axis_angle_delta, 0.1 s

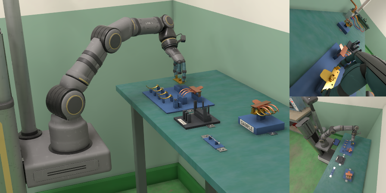R 526 129 864, 1 0 -100, 1 -100 0, 40, tips 12 3 105, 13 75 105, 5 37 56. Base. Camera -163 -1524 1399, 30 90 -32, 94 -33 -5

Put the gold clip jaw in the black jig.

position: -0.4 -2.6 2.8; rotation: -0.39 -0.92 -0.01 2.6; gripper: 2.5; thumb: 0.1 1.4 0.0; index: 0.0 -1.4 0.0; middle: 0.0 0.0 -0.2
base: 0.0 0.0 0.0
